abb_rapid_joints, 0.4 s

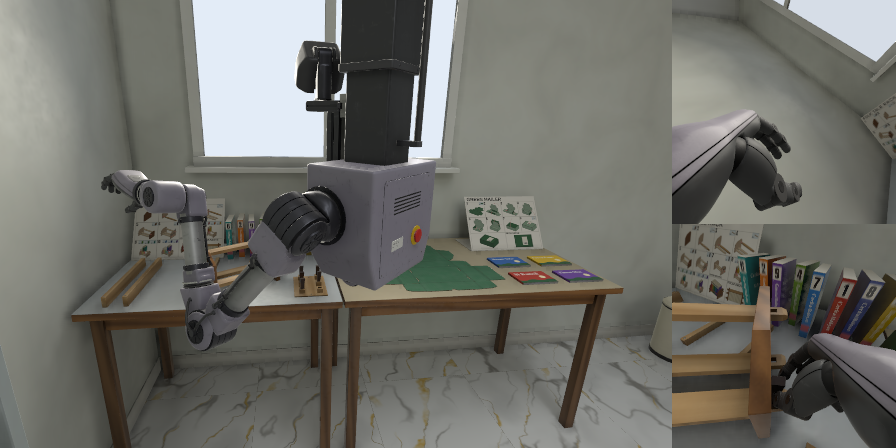R joints 25 3 89 3 -75 47, 633 -274 863, 19 43 -88, 80 -58 -11, 0, tips 16 36 124, 21 58 125, 5 45 62, -12 43 56, -28 40 51. L joints 31 13 132 6 -74 0, 578 316 1223, 79 11 -61, -62 12 -78, 42, tips 15 -18 124, 23 -75 126, 5 -75 125, -13 -76 122, -34 -76 110. Torso joints 419. Base. Camera -435 702 1438, 59 -76 -28, -78 -62 2
T_ROB_R: MoveAbsJ [24.6,3.2,89.4,2.6,-74.9,46.5], vmax, fine, tool0;
T_ROB_R: g_MoveTo 0.0;
T_ROB_R: Set_thumb [16.3,36.4,124.2];
T_ROB_R: Set_index [21.4,57.8,125.1];
T_ROB_R: Set_middle [5.0,44.6,62.4];
T_ROB_R: Set_ring [-11.8,42.9,56.2];
T_ROB_R: Set_little [-27.8,40.2,50.6];
T_ROB_L: MoveAbsJ [31.1,12.9,131.9,5.9,-73.6,0.1], vmax, fine, tool0;
T_ROB_L: g_MoveTo 42.1;
T_ROB_L: Set_thumb [15.0,-18.1,124.4];
T_ROB_L: Set_index [23.0,-75.2,125.7];
T_ROB_L: Set_middle [5.0,-75.2,125.2];
T_ROB_L: Set_ring [-13.3,-75.6,121.7];
T_ROB_L: Set_little [-34.1,-76.1,109.8];
Set_torso [419.0];
Set_base [0.0,0.0,0.0];

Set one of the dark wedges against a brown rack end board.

T_ROB_R: MoveAbsJ [26.3,3.4,85.5,3.7,-76.1,46.6], vmax, fine, tool0;
T_ROB_R: g_MoveTo 0.6;
T_ROB_R: Set_thumb [17.1,48.4,120.2];
T_ROB_R: Set_index [20.4,46.8,121.1];
T_ROB_R: Set_middle [5.0,44.7,62.3];
T_ROB_R: Set_ring [-11.6,42.4,55.7];
T_ROB_R: Set_little [-27.8,40.3,50.5];
T_ROB_L: MoveAbsJ [31.1,13.0,132.0,6.0,-73.7,0.2], vmax, fine, tool0;
T_ROB_L: g_MoveTo 42.0;
T_ROB_L: Set_thumb [15.0,-18.2,124.4];
T_ROB_L: Set_index [22.8,-74.6,125.9];
T_ROB_L: Set_middle [5.0,-75.0,125.3];
T_ROB_L: Set_ring [-13.4,-75.0,121.7];
T_ROB_L: Set_little [-34.0,-76.3,109.8];
Set_base [0.2,-0.1,0.0];
